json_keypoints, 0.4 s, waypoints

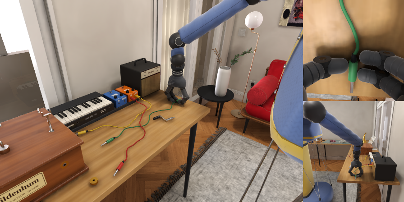R 658 -446 783, -3 -4 -100, 99 -12 -2, 14, tips 0 -19 158, 15 18 159, -15 17 160. Base. Camera 172 487 1355, 52 -71 -48, -81 -59 0
{"arm": {"points": [661.9, -440.3, 902.3, 641.3, -443.5, 782.9, 675.3, -447.8, 782.1], "thumb": [0.0, -19.4, 158.5], "index": [15.2, 17.8, 159.3], "middle": [-15.2, 17.0, 160.0]}, "base": [0.0, 0.0, 0.000]}

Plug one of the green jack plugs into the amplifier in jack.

{"arm": {"points": [661.7, -440.2, 901.8, 644.1, -444.1, 782.4, 671.5, -447.5, 781.6], "thumb": [0.0, -18.8, 158.7], "index": [15.2, 11.5, 160.6], "middle": [-15.2, 15.4, 160.3]}}
